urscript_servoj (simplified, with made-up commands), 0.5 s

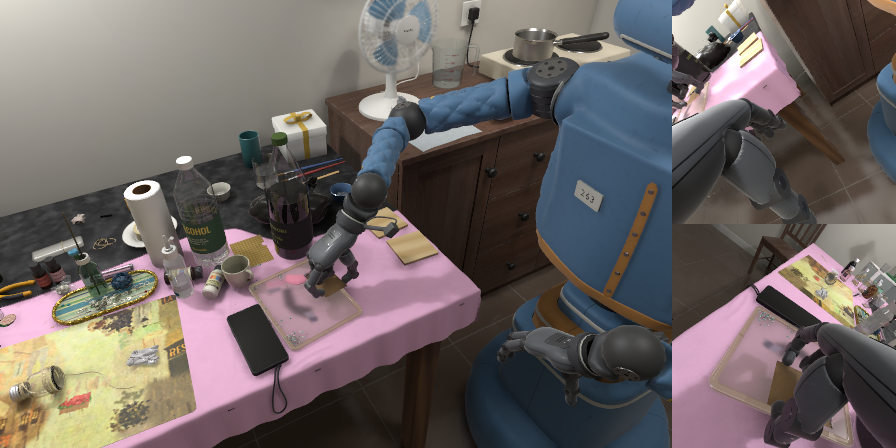R joints 78 42 -75 92 45 -62 56, 665 -210 26, 2 8 -100, 100 1 2, 28, tips 17 17 108, 27 77 109, 6 45 66, -13 41 58. L joints 44 46 -46 121 75 -73 -29, 419 131 -1, 0 0 -100, -9 100 0, 96, tips 17 13 122, 29 -106 123, 6 -107 125, -18 -107 121. Torso joints 239. Camera 921 400 720, -32 -72 -62, -90 44 -5
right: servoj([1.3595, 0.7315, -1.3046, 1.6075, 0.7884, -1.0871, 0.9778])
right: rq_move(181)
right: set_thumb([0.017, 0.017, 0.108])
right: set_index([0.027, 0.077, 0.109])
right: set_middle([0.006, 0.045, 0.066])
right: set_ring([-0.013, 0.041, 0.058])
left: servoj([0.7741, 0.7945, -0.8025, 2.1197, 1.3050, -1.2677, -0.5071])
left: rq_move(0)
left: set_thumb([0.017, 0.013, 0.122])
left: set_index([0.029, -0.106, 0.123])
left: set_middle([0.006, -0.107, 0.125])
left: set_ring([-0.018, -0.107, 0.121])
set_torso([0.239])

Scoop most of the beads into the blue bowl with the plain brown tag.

right: servoj([1.2886, 0.9663, -1.2834, 2.0299, 0.7905, -1.1425, 1.0472])
right: rq_move(221)
right: set_thumb([0.017, 0.020, 0.107])
right: set_index([0.026, 0.072, 0.108])
